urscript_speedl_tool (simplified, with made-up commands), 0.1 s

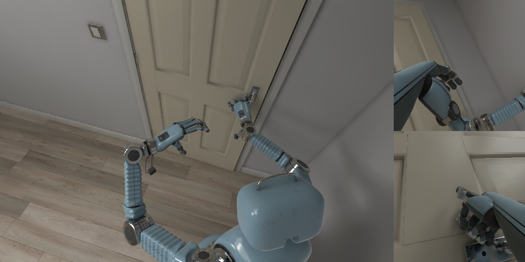R 318 1029 895, 51 57 65, -49 -43 76, 0, tips 64 134 67, 24 88 95, 5 77 70, -12 73 69, -31 84 86. L 23 776 479, 63 77 12, -64 60 -48, 108, tips 16 -23 126, 25 -155 127, 6 -155 127, -11 -156 122, -28 -156 103. Camera 1952, 4 83 56, 100 -4 0

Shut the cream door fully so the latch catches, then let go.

right: speedl(in_tool([-0.029, 0.062, 0.076, -0.13, 0.09, -0.05]), a=5)
right: rq_move(255)
right: set_thumb([0.000, 0.000, 0.000])
right: set_index([0.001, -0.009, -0.017])
right: set_middle([0.000, 0.003, -0.013])
right: set_ring([0.000, 0.000, 0.000])
right: set_little([0.000, 0.000, 0.000])
left: speedl(in_tool([0.000, -0.001, 0.001, 0.00, 0.00, 0.00]), a=5)
left: rq_move(0)
left: set_thumb([0.000, 0.000, 0.000])
left: set_index([0.000, 0.000, 0.000])
left: set_middle([0.000, 0.000, 0.000])
left: set_ring([0.000, 0.000, 0.000])
left: set_little([0.000, 0.000, 0.000])
